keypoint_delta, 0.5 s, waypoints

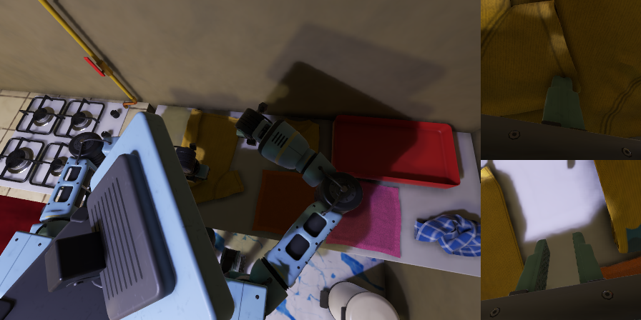R -21 779 387, 6 97 25, 97 0 -24, 28. L -264 879 263, 0 100 0, 97 0 -23, 0. Base. Camera 898, -10 93 35, 99 11 0

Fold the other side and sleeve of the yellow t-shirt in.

L527486482500500501500500501 B500500500
